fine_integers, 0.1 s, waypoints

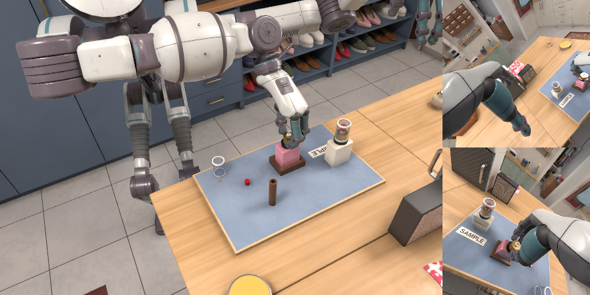R 517 415 1003, -1 -2 -100, 95 30 -1, 26, tips 22 36 152, 34 81 154, 9 84 154. L 456 699 1234, 0 0 -100, -100 0 0, 119, tips 21 14 152, 30 -130 154, 6 -130 154. Camera 1145 214 1606, -71 3 -70, 13 99 -8
51656,41516,100310,18496,25309,-309,2594,2160,3618,15243,3379,8117,15441,903,8387,15437,45587,69877,123367,-22208,22215,-9,11900,2136,1352,15193,2995,-12958,15361,581,-13009,15449

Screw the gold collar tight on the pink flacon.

51720,41383,100254,7987,30422,-130,2568,2173,3592,15245,3426,8010,15414,903,8245,15437,45567,69955,123325,-22214,22212,11,11900,2135,1352,15193,2995,-12958,15361,581,-13009,15449
